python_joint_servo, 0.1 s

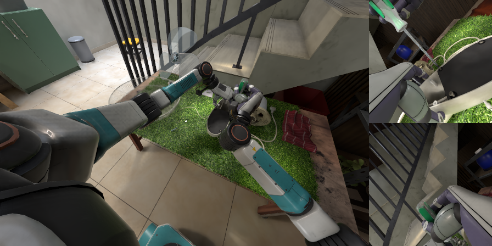R joints 51 16 -67 105 -51 -66 159, 632 82 272, 75 67 1, 65 -73 21, 8, tips 16 34 121, 21 59 122, 5 54 120, -12 56 118, -27 56 107. L joints 62 24 -33 61 81 -72 -75, 697 130 94, 20 -15 -97, -14 97 -18, 70, tips 15 -7 122, 21 -96 121, 3 -89 123, -13 -87 119, -28 -88 105. Torso joints 185. Camera 174 42 544, 53 35 -77, 55 -84 0
right.servo_j([0.897, 0.276, -1.163, 1.830, -0.882, -1.145, 2.767])
right.gripper.move(0.008)
right.move_thumb(0.016, 0.034, 0.121)
right.move_index(0.021, 0.059, 0.122)
right.move_middle(0.005, 0.054, 0.120)
right.move_ring(-0.012, 0.056, 0.118)
right.move_little(-0.027, 0.056, 0.107)
left.servo_j([1.083, 0.420, -0.575, 1.065, 1.417, -1.251, -1.310])
left.gripper.move(0.070)
left.move_thumb(0.015, -0.007, 0.122)
left.move_index(0.021, -0.096, 0.121)
left.move_middle(0.003, -0.089, 0.123)
left.move_ring(-0.013, -0.087, 0.119)
left.move_little(-0.028, -0.088, 0.105)
torso.move(0.185)

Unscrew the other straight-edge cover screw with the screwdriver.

right.servo_j([0.919, 0.426, -1.125, 1.854, -0.763, -0.752, 2.782])
right.gripper.move(0.000)
right.move_thumb(0.016, 0.062, 0.107)
right.move_index(0.020, 0.046, 0.118)
right.move_middle(0.005, 0.047, 0.117)
right.move_ring(-0.012, 0.055, 0.118)
right.move_little(-0.027, 0.056, 0.108)
left.servo_j([1.083, 0.419, -0.573, 1.061, 1.420, -1.250, -1.316])
left.gripper.move(0.056)
left.move_thumb(0.015, -0.021, 0.121)
left.move_index(0.021, -0.091, 0.122)
left.move_middle(0.004, -0.081, 0.123)
left.move_ring(-0.013, -0.086, 0.119)
